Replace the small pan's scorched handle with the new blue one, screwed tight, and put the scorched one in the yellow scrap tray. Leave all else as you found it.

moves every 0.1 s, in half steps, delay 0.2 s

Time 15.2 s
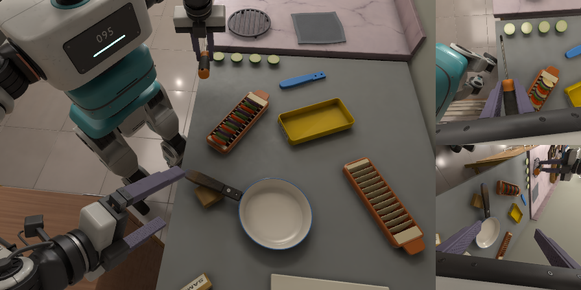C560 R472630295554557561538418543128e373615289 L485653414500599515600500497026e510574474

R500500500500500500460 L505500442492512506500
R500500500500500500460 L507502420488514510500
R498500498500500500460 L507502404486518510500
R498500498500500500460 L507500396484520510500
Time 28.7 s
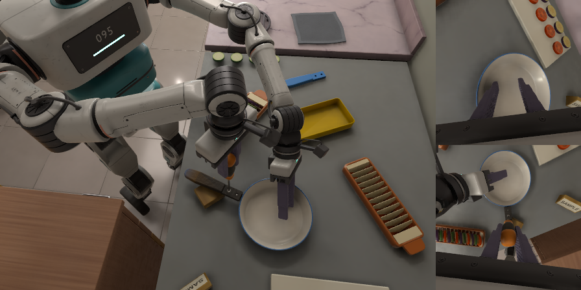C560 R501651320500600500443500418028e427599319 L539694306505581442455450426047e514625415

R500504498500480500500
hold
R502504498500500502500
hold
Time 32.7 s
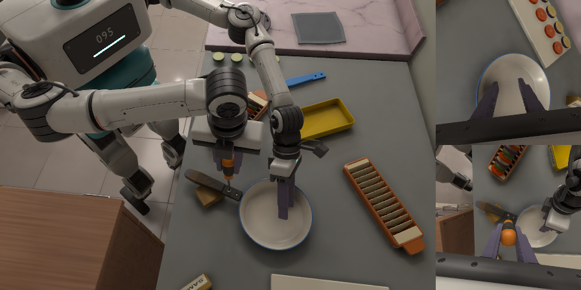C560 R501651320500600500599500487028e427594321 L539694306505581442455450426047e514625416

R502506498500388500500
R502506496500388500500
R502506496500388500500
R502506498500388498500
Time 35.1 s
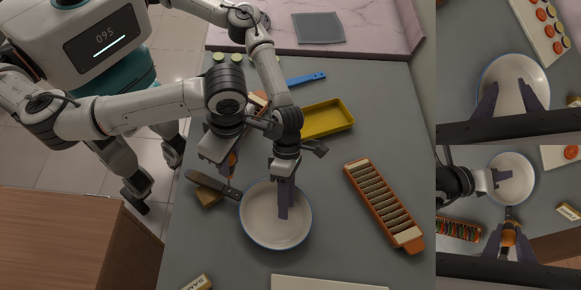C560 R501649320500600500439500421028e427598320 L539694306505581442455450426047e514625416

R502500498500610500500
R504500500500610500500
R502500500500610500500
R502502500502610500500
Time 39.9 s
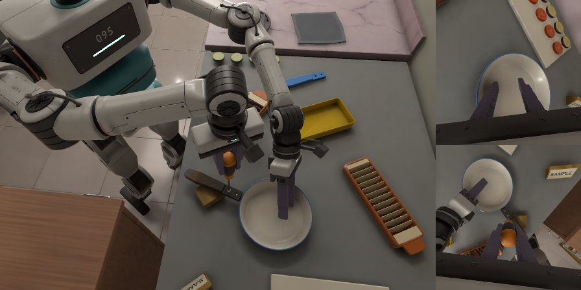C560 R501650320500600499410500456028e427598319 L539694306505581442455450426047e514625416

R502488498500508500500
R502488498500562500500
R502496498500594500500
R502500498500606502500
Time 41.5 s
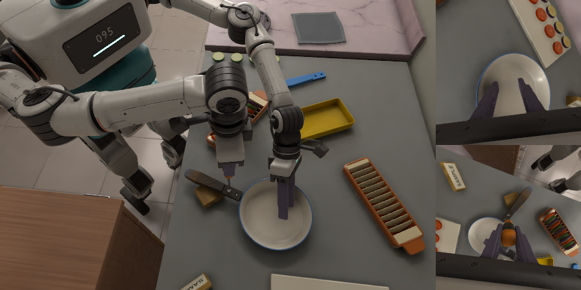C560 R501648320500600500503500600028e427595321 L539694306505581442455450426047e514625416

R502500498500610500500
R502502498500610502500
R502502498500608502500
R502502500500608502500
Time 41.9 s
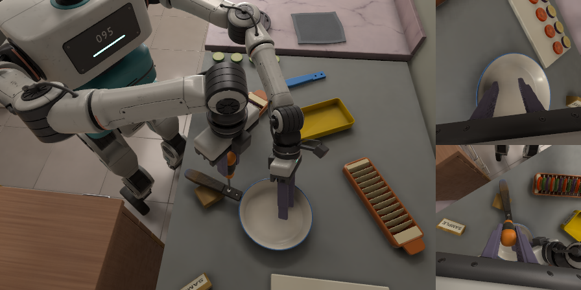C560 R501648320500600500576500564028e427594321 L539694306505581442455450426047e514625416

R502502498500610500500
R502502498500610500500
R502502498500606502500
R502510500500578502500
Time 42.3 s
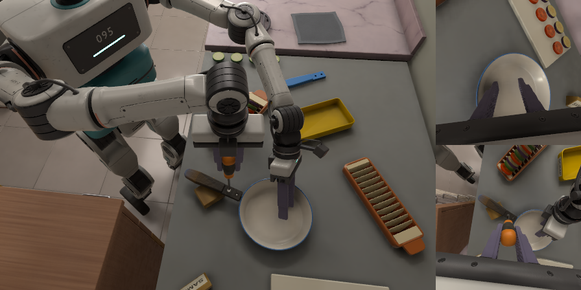C560 R501649320500600500599500487028e427593321 L539694306505581442455450426047e514625416

R502516500500546500500
R500512498500520500500
R502504498500506500500
R502504498
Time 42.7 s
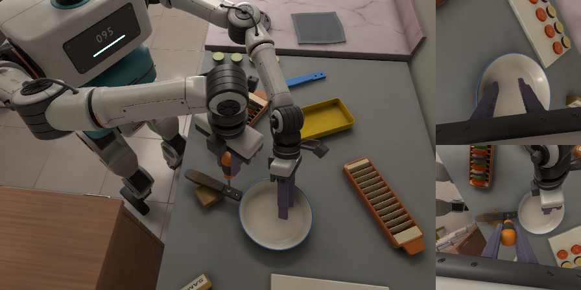C560 R501650320500600500575500434028e427593321 L539694306505581442455450426047e514625416

hold
R502504498500492500500
R502504498500452500500
R502504498500412500500
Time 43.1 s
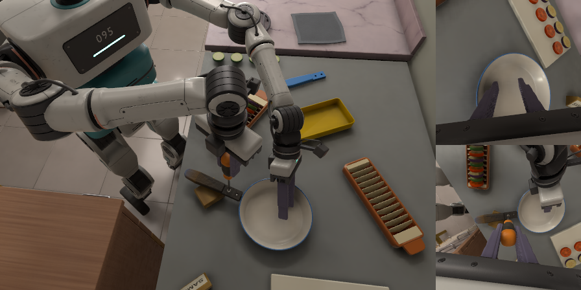C560 R501650320500600500573500432028e426593321 L539694306505581442455450426047e514625416

R502504498500394500500
R502504496500390500500
R502504496500388500500
R502504498500388500500
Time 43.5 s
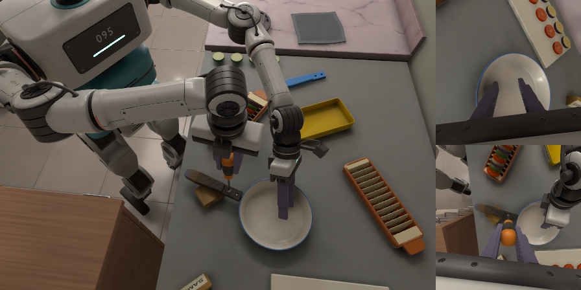C560 R501650320500600500598500480028e427594321 L539694306505581442455450426047e514625416

R502504498500390500500
R502504498500390500500
R502504496500390500500
R502504498500390498500
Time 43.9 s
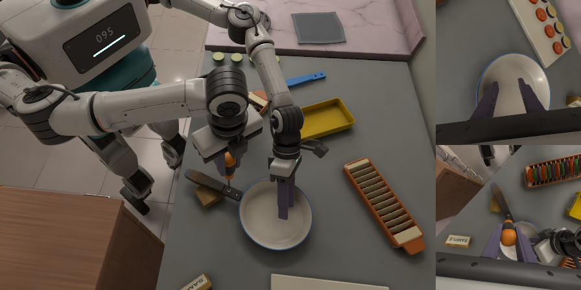C560 R501650320500600500580500560028e427595320 L539694306505581442455450426047e514625416

R502504498500390498500
R502504498500390500500
R502504498500390500500
R502504498500390500500
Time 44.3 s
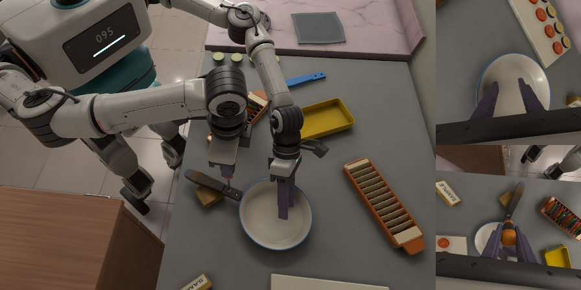C560 R500650320500600500509500600028e427596320 L539694306505581442455450426047e514625416

R502504496500390500500e500498500
R502504496500390500500
R502504498500390500500
R502504498500390500500
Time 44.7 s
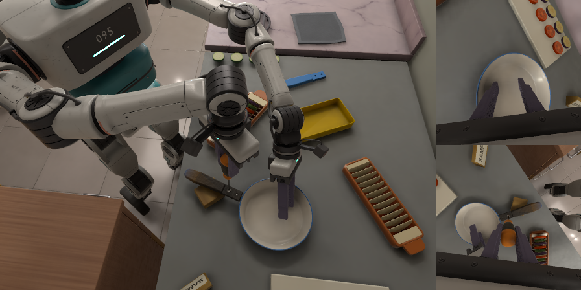C560 R501650320500600500432500574028e427597320 L539694306505581442455450426047e514625416

R502504498500390500500
R502504498500390500500
R502504498500390500500
R502502498500398500500
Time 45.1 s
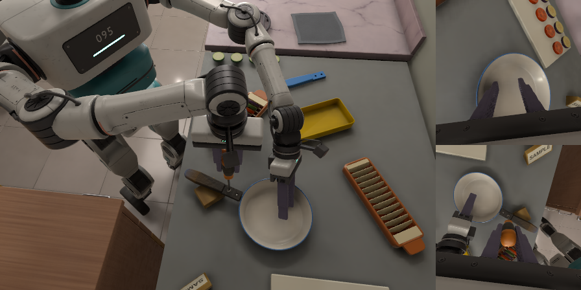C560 R501650320500600499400500499028e427597320 L539694306505581442455450426047e514625416

R502494498500448500500
R502488498500508500500
R502490498500562500500
R502496498500596502500
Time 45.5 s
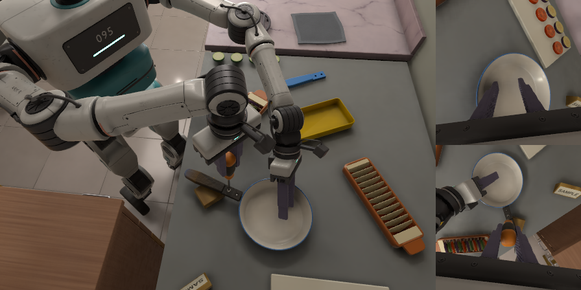C560 R501650320500600499421500439028e427598319 L539694306505581442455450426047e514625416

R502500498500608502500
R504500500500608500500
R502500500500608500500
R502502498500610500500
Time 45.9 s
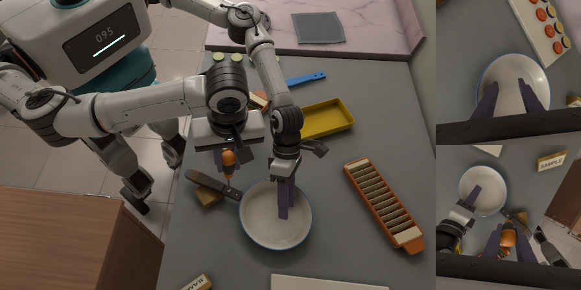C560 R500648320499600499400499496028e428597321 L539694306505581442455450426047e514625416

R502502498500610500500
R502500498500610500500
R502500498500610500500
R502502500500610502500
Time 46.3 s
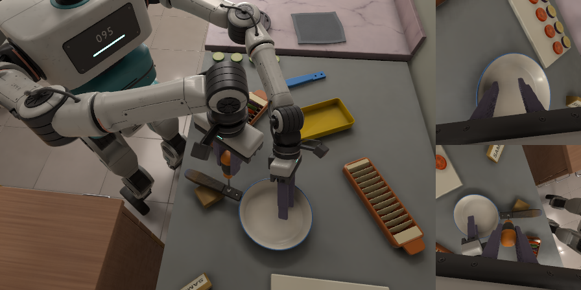C560 R501648320500600500430500571028e427596320 L539694306505581442455450426047e514625416

R502502500500610502500
R502502498500610500500e500488502
R502502498500610500500
R502500498500610500500
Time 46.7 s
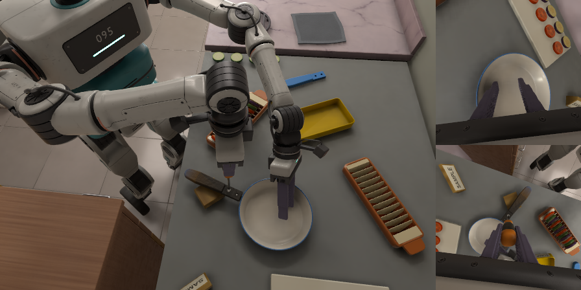C560 R501648320500600500506500600028e428595321 L539694306505581442455450426047e514625416

R502500498500610502500
R502502498500610502500
R502502500500610502500
R502500498500610500500
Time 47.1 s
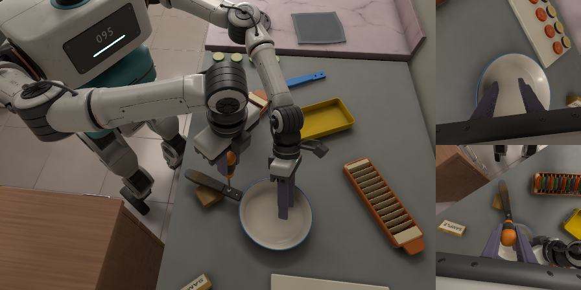C560 R501648320500600500578500562028e427593321 L539694306505581442455450426047e514625416

R502500498500610500500
R502502498500610502500
R502502500500610502500
R502504500500604502500
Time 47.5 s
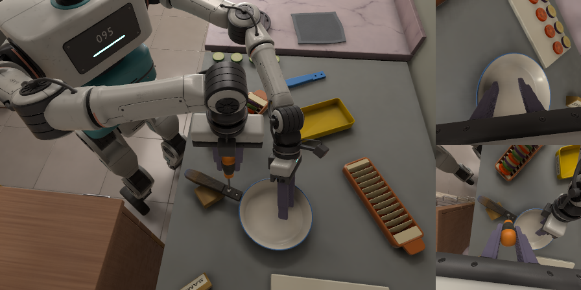C560 R501648320500600500599500484028e427592321 L539694306505581442455450426047e514625416

R500510498500576500500
R502516498500546500500
R502512498500522500500
hold
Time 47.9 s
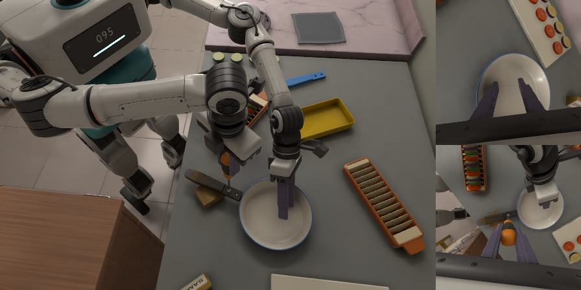C560 R501649320500600500563500422028e426592321 L539694306505581442455450426047e514625416

hold
hold
R502504498500452500500
R502504498500406500500
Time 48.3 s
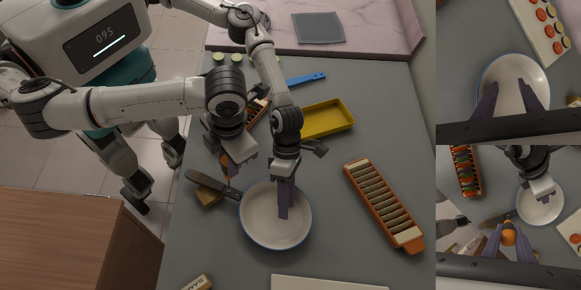C560 R501650320500600500555500417028e426592321 L539694306505581442455450426047e514625416

R502502498500392500500
R502502498500390500500
R502502498500390500500
R502502498500390500500
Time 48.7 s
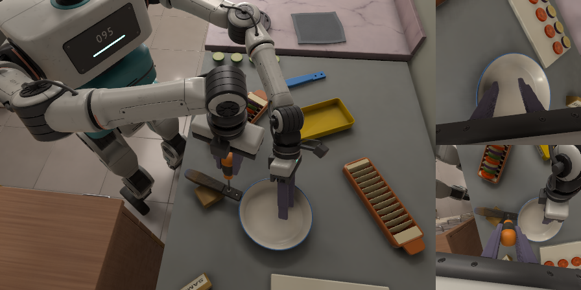C560 R501650320500600500595500468028e426593321 L539694306505581442455450426047e514625416

R502502496500390500500
R502502496500390500500
R502502498500390500500
R502502498500390498500
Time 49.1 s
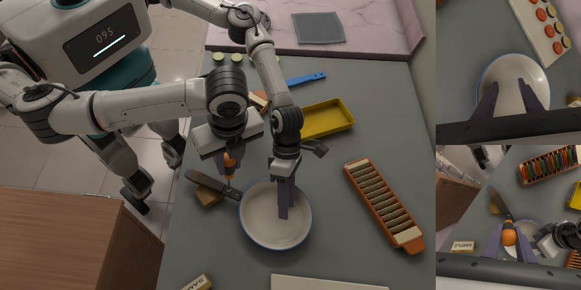C560 R501650320500600500587500549028e427595321 L539694306505581442455450426047e514625416

R502502498500390498500
R502502498500390498500
R502502498500390500500
R502502498500390500500
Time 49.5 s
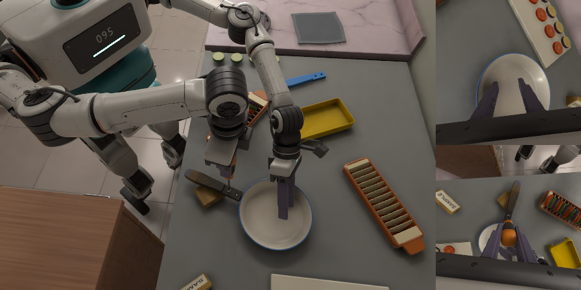C560 R501650320500600500522500597028e427596320 L539694306505581442455450426047e514625416

R502502498500390500500
R502502498500390500500
R502502498500390500500
R502502498500388498500
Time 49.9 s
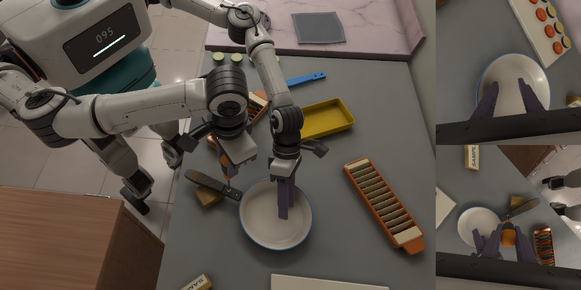C560 R501650320500600500443500582028e427597320 L539694306505581442455450426047e514625416

R502502498500388500500
R502502498500390500500
R502502498500390500500
R502502498500400500500
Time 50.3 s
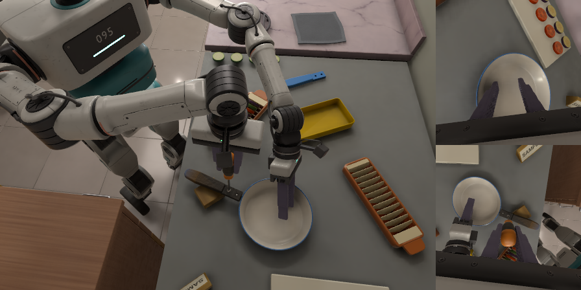C560 R501650320500600500401500512028e427598320 L539694306505581442455450426047e514625416

R502494498500450500500
R502486498500510500500
R502488498500562500500
R502498500500594502500
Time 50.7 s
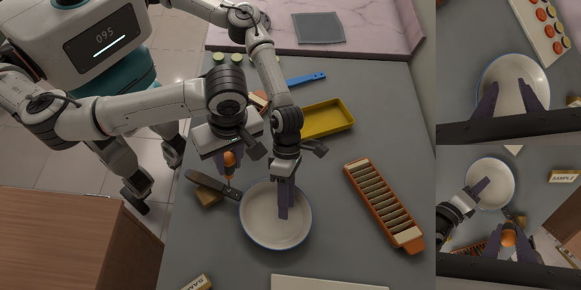C560 R501649320500600500408500461028e427598320 L539694306505581442455450426047e514625416

R502502500500606502500
R502500498500608500500e498490500
R502500498500610500500
R502500498500610500500
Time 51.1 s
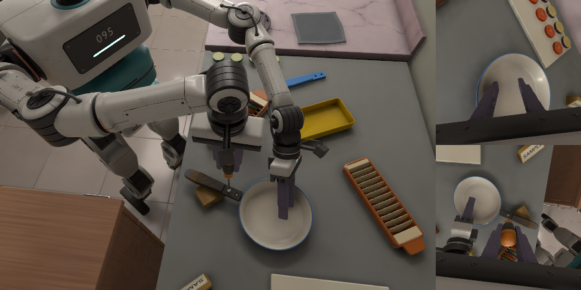C560 R501648320500600500404500529028e428597321 L539694306505581442455450426047e514625416

R502502500500610500500
R502502498500610500500
R502502498500610502500
R502502498500610502500
